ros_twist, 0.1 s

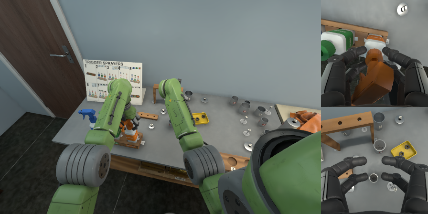R 622 -339 200, 41 -40 -82, -70 -71 0, 25, tips 18 -21 131, 18 21 131, -18 21 131, -18 -21 131. L 580 -46 168, 0 0 -100, -42 -91 0, 30, tips 18 23 146, 18 -23 146, -18 -24 147, -18 23 146. Base. Head -22 48. Camera 108 -31 805, 62 -25 -74, -37 -93 0

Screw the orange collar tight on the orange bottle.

right_twist: {linear: {x: 0.000, y: 0.000, z: 0.000}, angular: {x: 0.00, y: 0.00, z: 0.00}}
right_gripper: {position: 0.026}
right_thumb: {thumb_x: 0.000, thumb_y: 0.000, thumb_z: 0.000}
right_index: {index_x: 0.000, index_y: 0.000, index_z: 0.000}
right_middle: {middle_x: 0.000, middle_y: 0.000, middle_z: 0.000}
right_ring: {ring_x: 0.000, ring_y: 0.000, ring_z: 0.000}
left_twist: {linear: {x: -0.004, y: -0.003, z: 0.002}, angular: {x: 0.01, y: 0.01, z: -0.07}}
left_gripper: {position: 0.024}
left_thumb: {thumb_x: 0.000, thumb_y: -0.040, thumb_z: 0.010}
left_index: {index_x: 0.000, index_y: 0.051, index_z: 0.001}
left_middle: {middle_x: 0.000, middle_y: 0.049, middle_z: 0.000}
left_ring: {ring_x: 0.000, ring_y: -0.039, ring_z: 0.000}
cmd_vel: {linear: {x: 0.000, y: 0.000}, angular: {z: 0.00}}
head: {pan: 0.00, tilt: 0.00}
